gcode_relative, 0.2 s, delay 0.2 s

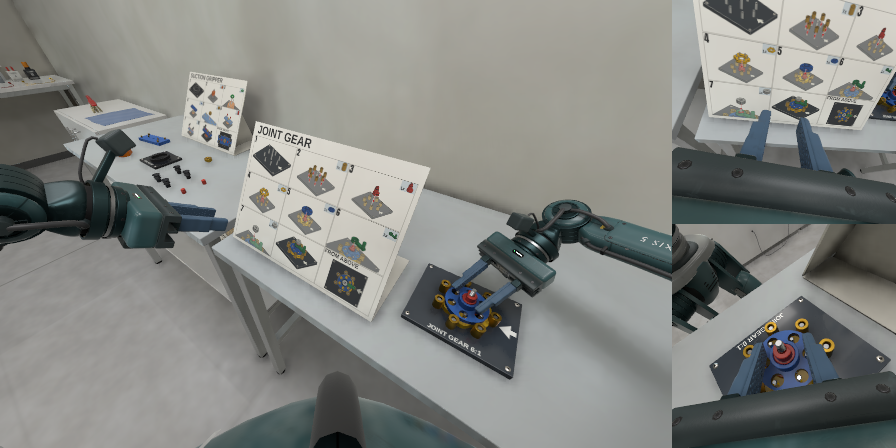R 378 -248 906, -34 74 -58, 91 41 0, 44. L 430 208 1044, 61 -55 -57, -67 -74 0, 32. Base. Camera 115 0 1296, 77 0 -64, 1 -100 0

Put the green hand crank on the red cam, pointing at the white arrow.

T1 G91 G1 X29.1 Y12.0 Z20.3 A-1.4 B-0.5 C-7.9 S43.5
